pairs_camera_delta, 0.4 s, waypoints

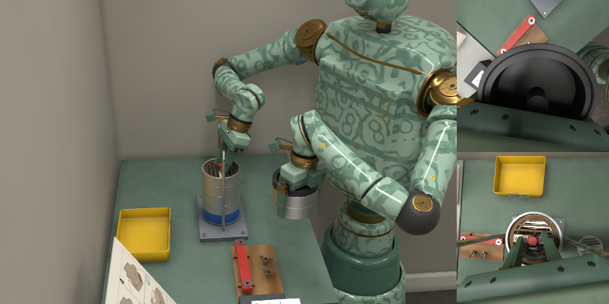R -20 37 1585, -36 86 36, -36 -48 80, 36. L 173 126 1346, -3 84 54, 78 -31 54, 109. Base. Camera 1043, 1 -86 -52

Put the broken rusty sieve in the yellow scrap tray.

R: position x=+0 y=+0 z=+0 rotation rx=-0.1 ry=+0.0 rz=-0.1 grip=-36 | L: position x=+0 y=-2 z=-1 rotation rx=+0.1 ry=-0.1 rz=+0.1 grip=-9 | base forward=+0 left=+0 turn_left=+0.0
